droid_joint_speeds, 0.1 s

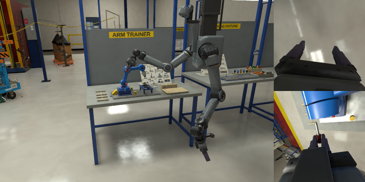R joints 47 -6 10 73 -25 -91 91, 733 -198 1059, 48 14 -86, -81 -29 -50, 16. L joints -17 4 43 74 4 -84 -54, 72 530 595, -42 -4 -91, 9 99 -8, 94. Torso joints 450. Base. Camera 473 1702 1456, 8 -95 -31, -100 -8 -2

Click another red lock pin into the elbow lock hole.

[-0.05, 0.08, -0.18, 0.06, 0.06, 0.05, 0.10, 1.00, 0.00, 0.00, 0.00, 0.00, 0.00, 0.00, 0.00, 0.00, 0.000, 0.000, 0.000, 0.00]
